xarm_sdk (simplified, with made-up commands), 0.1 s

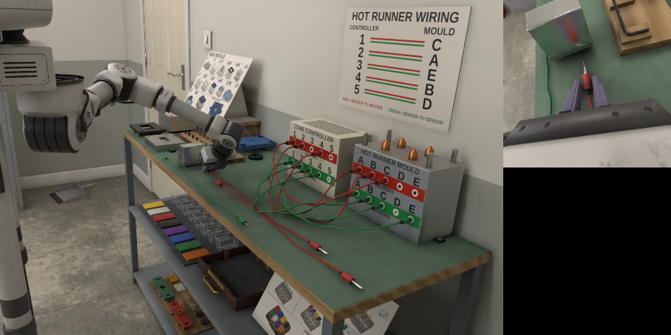R 736 302 17, -1 72 -70, 100 1 -1, 21. Base. Camera 147 -995 505, 48 82 -32, 87 -50 3
arm.set_servo_cartesian([735.8, 302.0, 16.6, -179.5, -45.7, 90.5])
arm.set_gripper_position(160)
base.move(0.0, 0.0, 0.0)

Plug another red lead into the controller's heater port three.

arm.set_servo_cartesian([735.8, 302.4, 16.5, -179.5, -45.7, 90.3])
arm.set_gripper_position(0)
base.move(-0.2, 0.0, 0.0)
